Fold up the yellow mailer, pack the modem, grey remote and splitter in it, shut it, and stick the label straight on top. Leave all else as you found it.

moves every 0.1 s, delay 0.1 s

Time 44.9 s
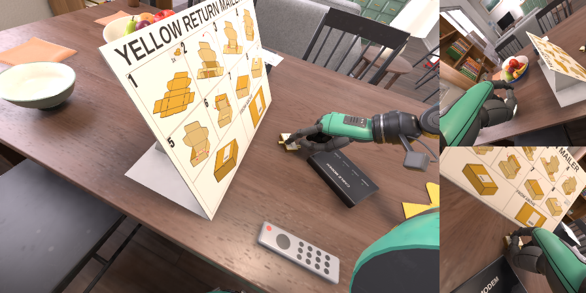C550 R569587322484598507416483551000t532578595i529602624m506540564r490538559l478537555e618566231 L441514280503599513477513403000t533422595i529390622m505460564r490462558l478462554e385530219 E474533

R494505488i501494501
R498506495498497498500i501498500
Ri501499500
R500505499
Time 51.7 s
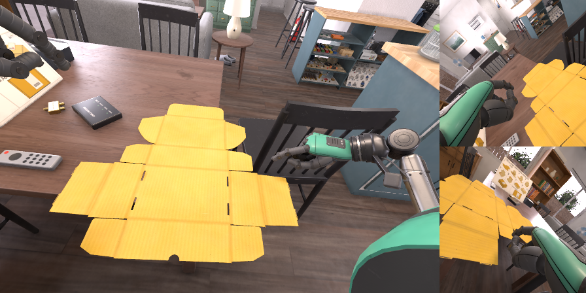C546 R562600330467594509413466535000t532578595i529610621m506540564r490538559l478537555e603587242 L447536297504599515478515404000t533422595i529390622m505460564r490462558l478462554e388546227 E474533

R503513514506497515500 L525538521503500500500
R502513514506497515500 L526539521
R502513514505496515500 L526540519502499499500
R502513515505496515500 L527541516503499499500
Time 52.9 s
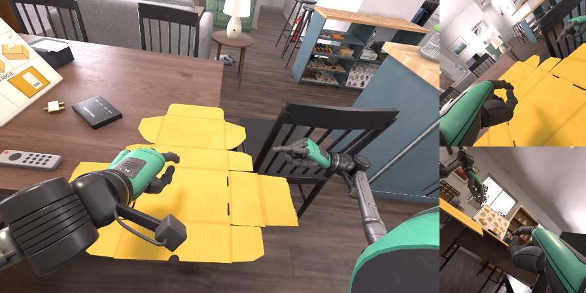C546 R561613348418555516446417511000t532578595i529610621m506540564r490538559l478537555e588594265 L482590300506597525479526406000t533422595i529390622m505460564r490462558l478462554e401574227 E474533

L513534481501500500500
L507530490
L503528498e501506490
L501525502e501504493
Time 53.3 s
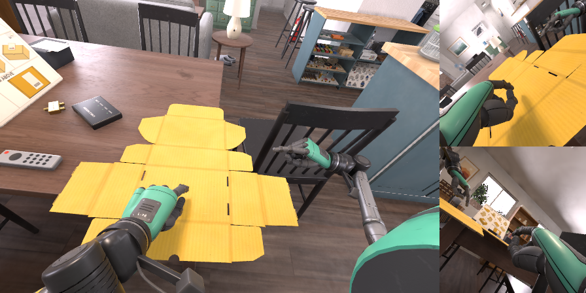C546 R561613348418555516446417511000t532578595i529610621m506540564r490538559l478537555e588594265 L486603293506596526480527406000t533422595i529390622m505460564r490462558l478462554e404581219 E474533

L500515502e500502496
hold
hold
hold
hold
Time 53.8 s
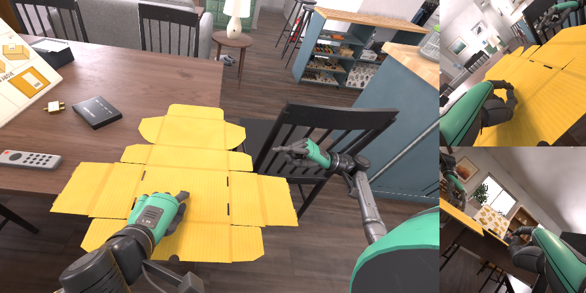C546 R561613348418556516446417511000t532578595i529610621m506540564r490538559l478537555e588594265 L487610294507596526480527406000t533422595i529390622m505460564r490462558l478462554e404582217 E474533

hold
L500499500
hold
L500499500
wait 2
L500502500
L500507500501500500500
L500510500
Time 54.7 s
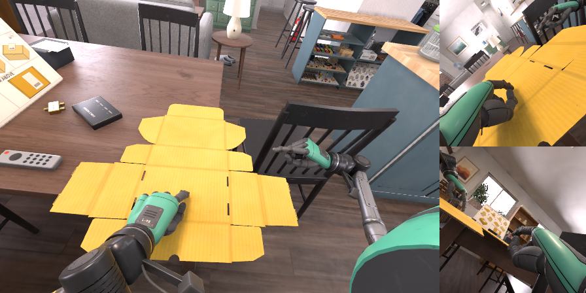C546 R561613348418556516446417511000t532578595i529610621m506540564r490538559l478537555e588594265 L487610294507596526479527406000t533422595i529390622m505460564r490462558l478462554e404582217 E474533

L500511500
L500512500
L500511500499499500500
L500510500
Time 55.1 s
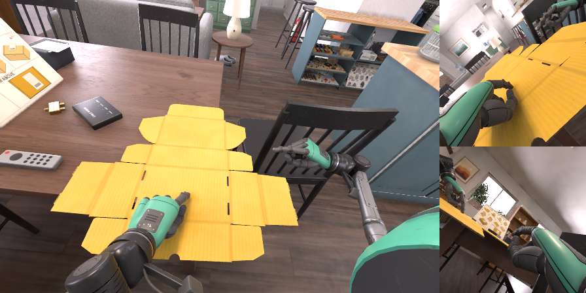C546 R561613348418556516446417511000t532578595i529610621m506540564r490538559l478537555e588594265 L487613294507596528480529406000t533422595i529388620m505460564r490462558l478462554e404584216 E474533

L499511501i500506502
L499511501
L499511500
L499511501i500510504
